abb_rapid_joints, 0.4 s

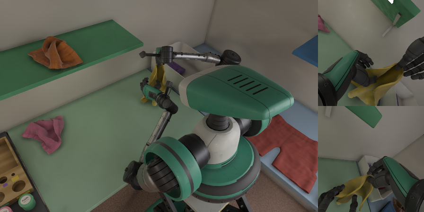R joints 101 41 -76 112 42 -113 91, 554 -181 282, 21 -17 -96, 76 -59 27, 0, tips 14 40 123, 21 56 125, 4 56 124, -12 52 122, -27 54 109. L joints 36 4 -58 111 -37 -71 137, 531 -126 209, 67 -71 -21, -72 -69 2, 38, tips 15 -20 124, 21 -73 126, 4 -73 125, -13 -73 122, -28 -75 109. Torso joints 214. Base. Camera -160 515 1015, 48 -50 -72, -65 -76 9
T_ROB_R: MoveAbsJ [100.6,41.1,-76.0,111.6,42.0,-113.5,90.6], vmax, fine, tool0;
T_ROB_R: g_MoveTo 0.4;
T_ROB_R: Set_thumb [13.7,40.3,122.6];
T_ROB_R: Set_index [21.0,55.7,124.7];
T_ROB_R: Set_middle [3.7,55.8,124.1];
T_ROB_R: Set_ring [-12.3,52.2,121.6];
T_ROB_R: Set_little [-27.2,53.9,109.4];
T_ROB_L: MoveAbsJ [36.4,3.6,-57.7,110.8,-36.8,-70.7,136.7], vmax, fine, tool0;
T_ROB_L: g_MoveTo 37.7;
T_ROB_L: Set_thumb [14.8,-20.3,124.3];
T_ROB_L: Set_index [21.1,-73.1,125.6];
T_ROB_L: Set_middle [3.9,-72.8,125.4];
T_ROB_L: Set_ring [-12.6,-73.3,121.6];
T_ROB_L: Set_little [-27.7,-75.1,109.2];
Set_torso [213.8];
Set_base [0.0,0.0,0.0];

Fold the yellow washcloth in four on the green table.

T_ROB_R: g_MoveTo 0.0;
T_ROB_R: Set_thumb [16.9,53.1,117.7];
T_ROB_R: Set_index [20.5,48.4,121.6];
T_ROB_R: Set_middle [4.0,54.0,123.2];
T_ROB_R: Set_little [-27.1,54.3,109.4];
T_ROB_L: MoveAbsJ [36.3,3.0,-58.0,110.6,-37.2,-71.0,136.7], vmax, fine, tool0;
T_ROB_L: g_MoveTo 28.4;
T_ROB_L: Set_thumb [15.9,-29.1,123.8];
T_ROB_L: Set_index [21.1,-67.9,125.1];
T_ROB_L: Set_middle [3.9,-70.2,124.9];
T_ROB_L: Set_ring [-12.6,-66.8,121.7];
T_ROB_L: Set_little [-27.8,-68.8,109.2];
Set_base [-0.1,0.0,0.0];
